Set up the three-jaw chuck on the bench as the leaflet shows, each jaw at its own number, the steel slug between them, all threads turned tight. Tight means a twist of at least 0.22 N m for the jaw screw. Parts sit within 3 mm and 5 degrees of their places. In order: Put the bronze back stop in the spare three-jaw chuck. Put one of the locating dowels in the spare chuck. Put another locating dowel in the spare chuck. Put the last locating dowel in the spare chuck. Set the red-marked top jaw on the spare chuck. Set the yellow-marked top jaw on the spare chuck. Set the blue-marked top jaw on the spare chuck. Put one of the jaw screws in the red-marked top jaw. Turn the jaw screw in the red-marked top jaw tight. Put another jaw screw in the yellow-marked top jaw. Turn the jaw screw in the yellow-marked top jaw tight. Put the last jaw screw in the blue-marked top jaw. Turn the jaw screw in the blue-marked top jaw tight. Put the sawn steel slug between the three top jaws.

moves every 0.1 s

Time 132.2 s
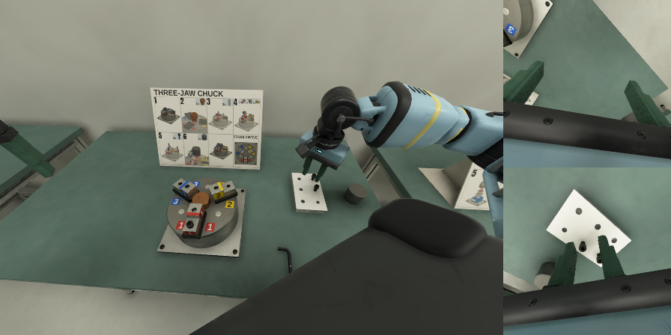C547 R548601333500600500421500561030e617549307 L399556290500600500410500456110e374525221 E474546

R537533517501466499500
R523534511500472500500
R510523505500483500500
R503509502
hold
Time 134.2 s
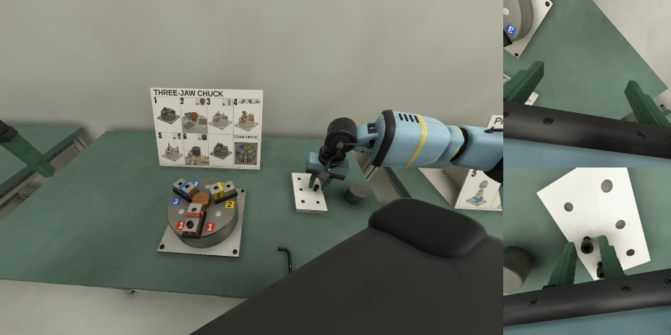C547 R556620338500600500405500531030e623552301 L399556290500600500410500456110e374525221 E474546

hold
hold
hold
hold
R500485500
R499469500500498500500
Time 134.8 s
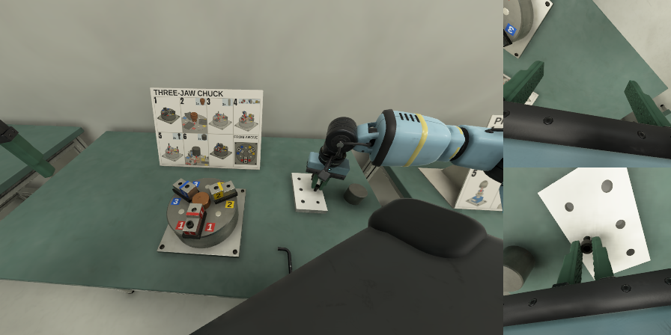C547 R556620338500600500405500531015e623552301 L399556290500600500410500456110e374525221 E474546

R496455500500488500500
R491449498500476499500
R476449495500468499500
R460453492500464499500
R446463490500463499500e461489534
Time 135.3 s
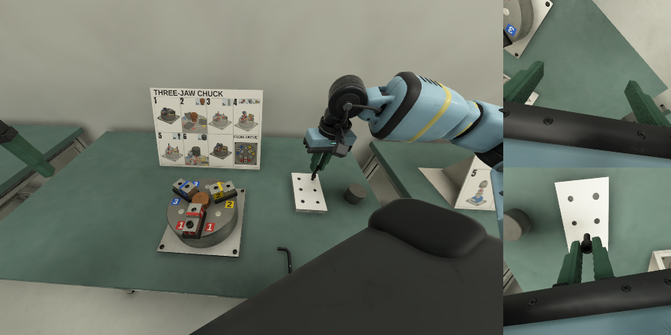C547 R546593336500600501401500486015e617547307 L399556290500600500410500456110e374525221 E474546

R439474489499463500500e453488535
R436483488499464500500
R435488487500464500500
R435493486500464500500
R434495487500464500500
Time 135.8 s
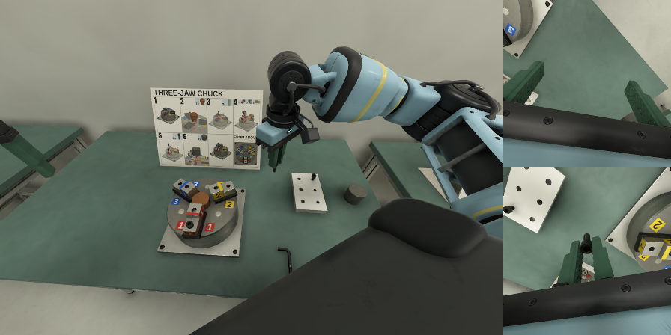C547 R516584330501600500427500431015e587543324 L399557291500600500410500456110e374525221 E474546

R434499487501464500500e436496514
R437503487501465501500e440497508
R451512490500471501500e454504504
R468520494500480501500e471509501
R485516498500489501500
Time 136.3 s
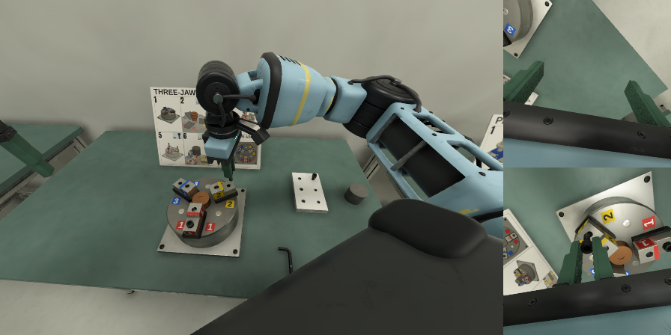C547 R484587323501600500482500402015e560544328 L399556290500600500410500456110e374525221 E474546

hold
hold
hold
hold
hold
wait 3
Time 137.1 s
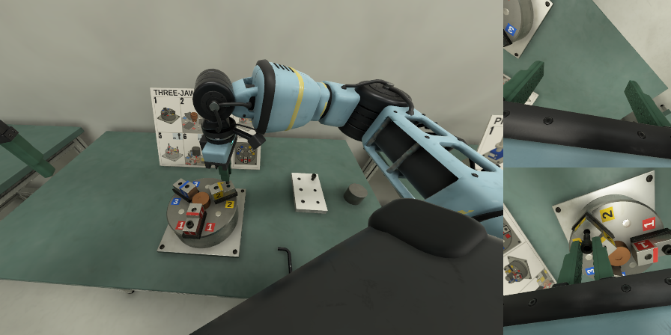C547 R483589324500600500485500401015e559545328 L399556290500600500410500456110e374525221 E474546

R501505500
R501510500499500500500
R501512500
R501512500
R500511500
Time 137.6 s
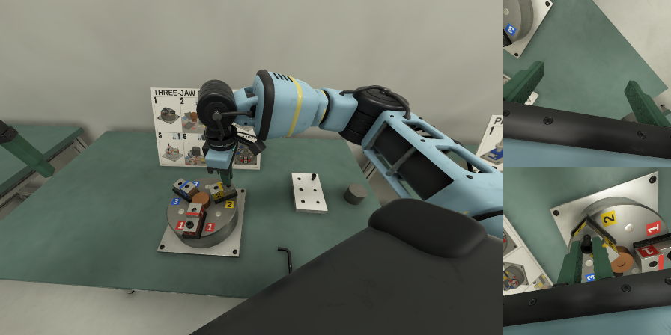C547 R483593323500600499485499401015e560547328 L399556290500600500410500456110e374525221 E474546

R500510500
R500510500
R500510500
R500506500
hold
hold
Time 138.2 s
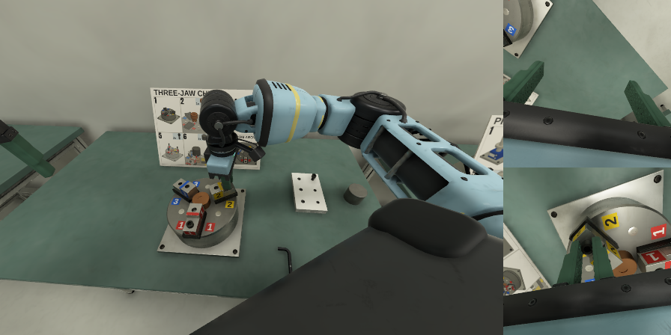C547 R483598324499600499485499401015e560550328 L399556291500600500410500456110e374525221 E474546

R501502500500525500500
R501502500500549500500
R501502500500558500500
R501502500500558500500
R501502500500558500500e500498500
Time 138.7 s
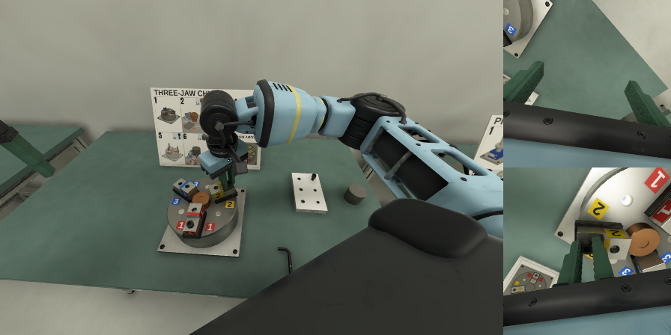C547 R483598324499600500420499440015e560551328 L399556290500600500410500456110e374525221 E474546

R501502500499557500500
R501502500499558500500
R501502501500560500500
R501502501500561500500
R501502501500561500500e500500500
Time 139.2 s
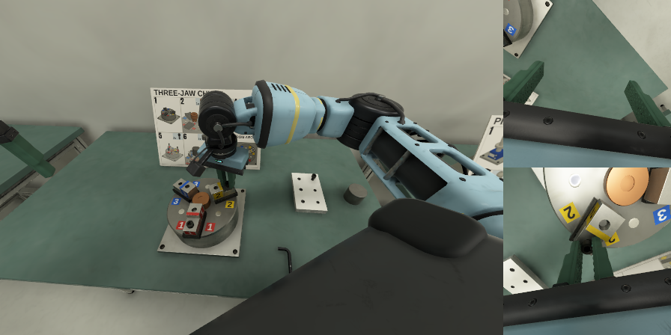C547 R483598324500600501409499542015e559551328 L399557291500600500410500456110e374525221 E474546

R502502500500560500500
R502502500500560501500
R502502500500560501500
R502502500500561500500e500500500
R502502500499561500500
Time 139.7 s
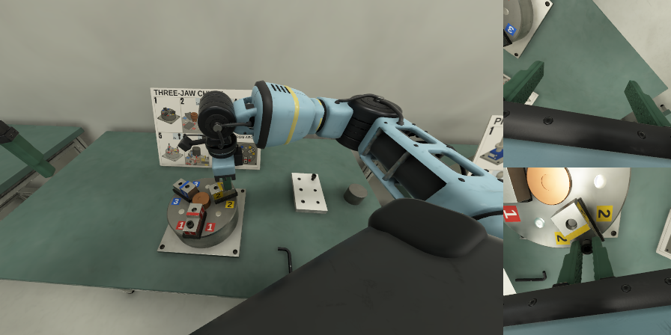C547 R483598324500600501497499600015e559551328 L399557291500600500410500456110e374525221 E474546

R502502500499560500500
R502502500499560499500
R502502500499561499500
R502502500499561499500e500500500
R502502500500560500500
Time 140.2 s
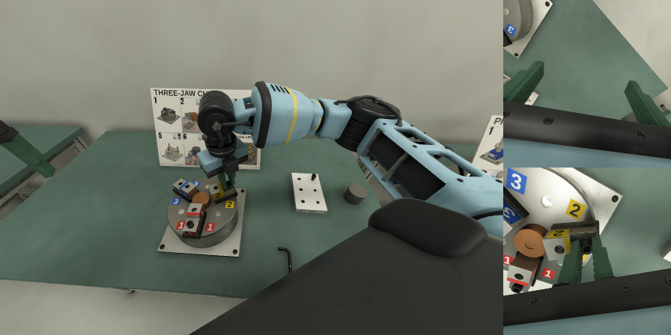C547 R483598324501600500588500547015e559552328 L399557291500600500410500456110e374525221 E474546

R502502499500560500500
R501502499499560500500
R501502499499560500500e501501500
R501502499499561500500
R501502499499561500500
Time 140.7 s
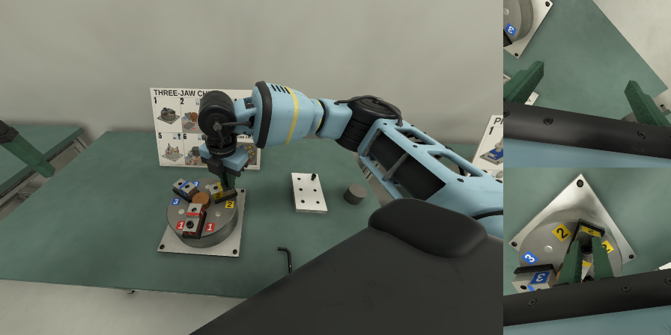C547 R483598324500600499582499442015e559552328 L399557291500600500410500456110e374525221 E474546

R501502499499559500500
R501501500499540500500
R501501500499517500500
hold
hold
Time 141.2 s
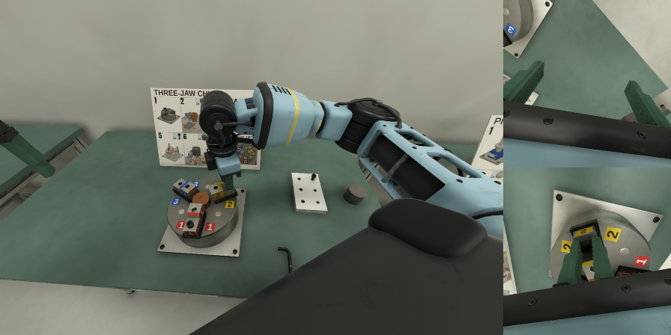C547 R483598324500600499537499407015e559553328 L399557291500600500410500456110e374525221 E474546

R501501500500500500510
R501502500500500500505
hold
hold
R499499500500499500500
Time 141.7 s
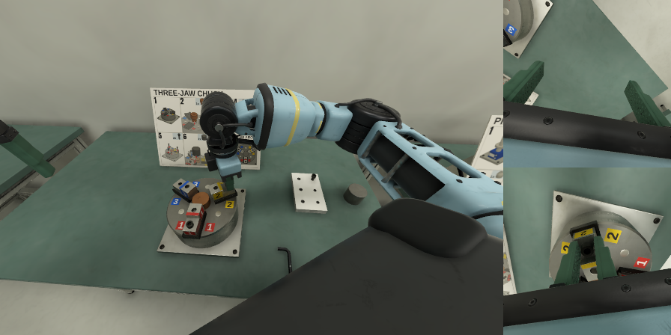C547 R484599324500600499537499407020e560554328 L399556291500600500410500456110e374525221 E474546

R499496500500482500500
R500491500501460500500e499491501
R500492500501448500500
R500497500501446500505
R500499500500445500500
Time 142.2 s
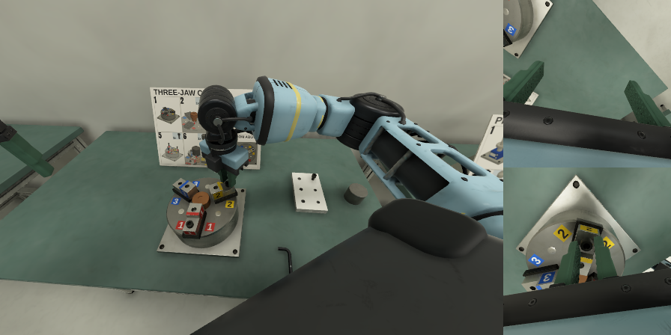C547 R483596324500600500587500451022e559551328 L399556290500600500410500456110e374525221 E474546

R500500500500445499500
R500500500501445500500
R500501499501445500500
R500500500500446500500
R500500500500446500500
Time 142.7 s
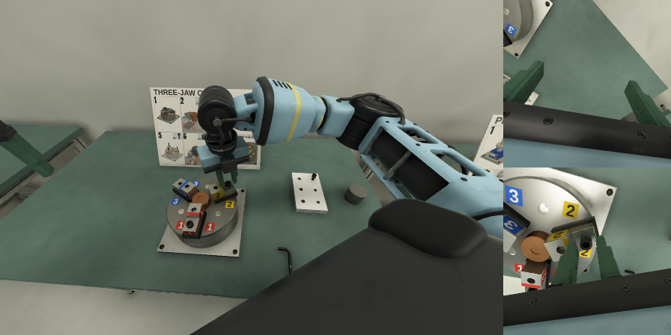C547 R483596323500600500592500540025e559551328 L399556290500600500410500456110e374525221 E474546

R500500500500445500500e500496500
R500501500500445500500
R500500500500446500500
R500500500500446500500
R500501500501445500500
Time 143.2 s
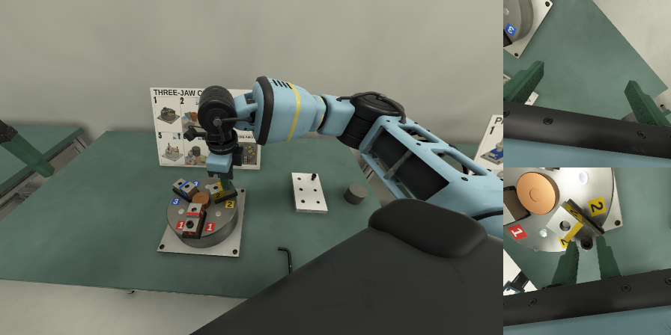C547 R483596324500600499505501600025e559550328 L399556290500600500410500456110e374525221 E474546

R500504500501445500500
R500505500500445500500
R500505500500447500500
R500503500500464500500
R500501500500485500475
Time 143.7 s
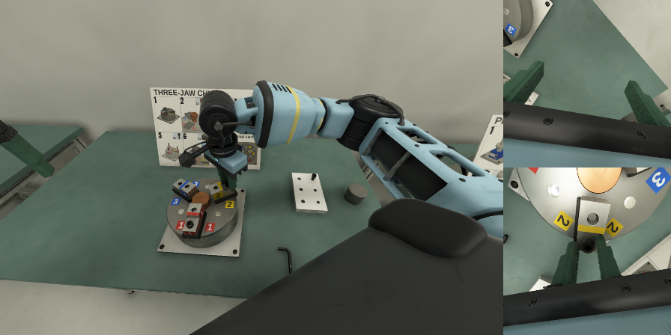C547 R483598323500600500426500568025e560551328 L399556290500600500410500456110e374525221 E474546

hold
hold
hold
R501500499500501499500
R501500499500518499500
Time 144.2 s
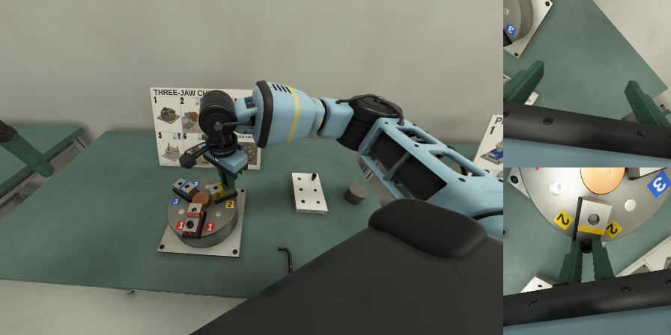C547 R483598324500600500424500566015e560551328 L399556290500600500410500456110e374525221 E474546

R501500499500540500500e500497500
R501500499499552500500
R500500500499555500500
R500500500500556500500
R500500500500556500500
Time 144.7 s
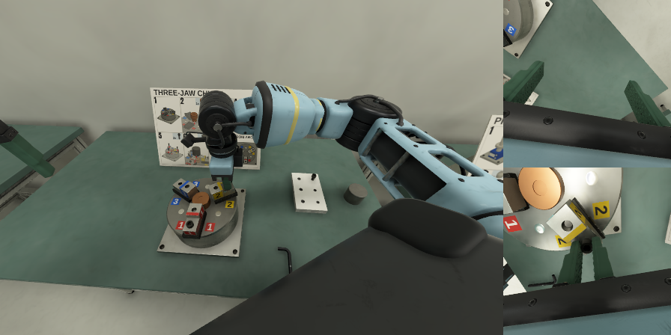C547 R483598324500600500511500599015e559552328 L399556290500600500410500456110e374525221 E474546

R500500500500555500500
R500500500500555500500e501499500
R500500500500555501500
R500500500500554501500
R501500500499555500500
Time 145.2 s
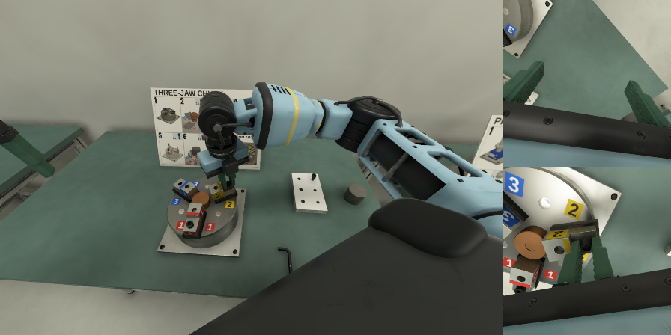C547 R483598324500600500590500544015e559552328 L399557291500600500410500456110e374525221 E474546

R501500501499555500500
R501500501500555500500e501499500
R501500501500555500500
R501500501500555500500
R501500501500555500500
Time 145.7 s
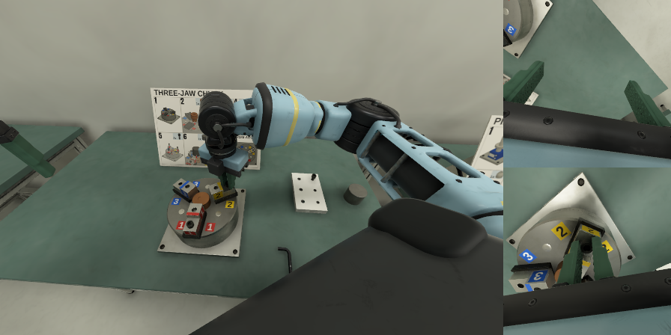C547 R483598324500600499584500446015e559553328 L399557291500600500410500456110e374525221 E474546

R501500501500555500500
R501500500500553500500e501500500
R502500500500536500500
R502500500500515500500
hold
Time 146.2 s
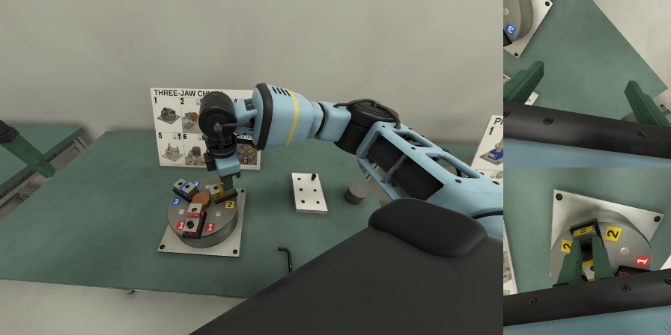C547 R483598324500600500536500407015e559554328 L399557291500600500410500456110e374525221 E474546

hold
R502500500500500500510
R502500500500500500505
hold
hold
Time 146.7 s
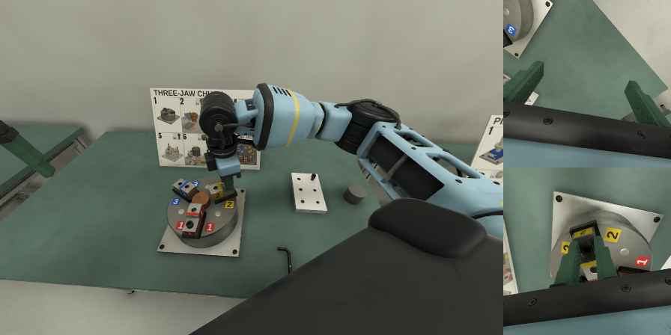C547 R483599324500600500535500406020e559554328 L399557291500600500410500456110e374525221 E474546

R499499500500498499500
R499496500500479499500
R500492500500456500500
R500493500500444500500
R500497500500441500505
